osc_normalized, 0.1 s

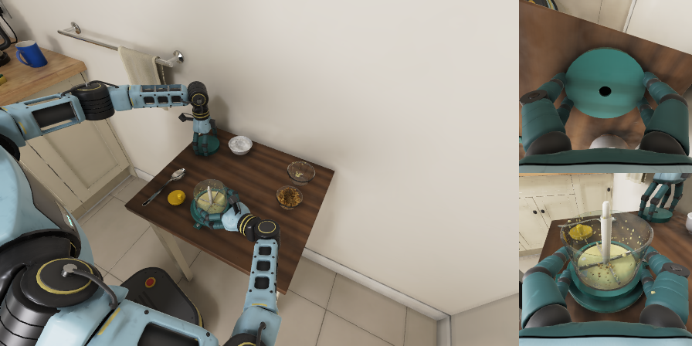R 427 -111 41, -1 96 -30, 100 1 0, 89, tips 19 -51 131, 19 54 132, -19 58 131, -19 -57 132. L 605 153 16, 0 0 -100, 87 50 0, 94, tips 21 54 131, 19 -56 131, -19 -54 132, -19 54 132. Base. Camera 190 -484 679, 51 42 -75, 67 -74 3

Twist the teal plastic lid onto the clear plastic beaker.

[0.000, 0.000, 0.000, 0.000, 0.000, 0.000, -0.33, 0.000, 0.000, 0.000, 0.000, 0.000, 0.000, 0.000, 0.000, 0.000, 0.000, 0.000, 0.000, 0.000, 0.000, 0.000, 0.000, 0.000, 0.000, -0.41, 0.000, 0.000, 0.000, 0.000, 0.000, 0.000, 0.000, 0.000, 0.000, 0.000, 0.000, 0.000, 0.000, 0.000, 0.000]
